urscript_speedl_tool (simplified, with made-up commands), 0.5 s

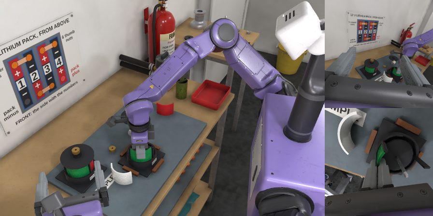R -70 758 696, 0 100 0, -6 0 100, 6. L -179 484 387, -28 7 96, 96 0 28, 94. Base. Camera 849, 0 63 78, 100 0 0

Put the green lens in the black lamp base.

right: speedl(in_tool([0.000, 0.000, 0.002, 0.00, 0.00, 0.00]), a=5)
right: rq_move(208)
left: speedl(in_tool([0.000, 0.000, 0.000, 0.00, 0.00, 0.00]), a=5)
left: rq_move(0)
set_base([0.000, 0.000, 0.000])
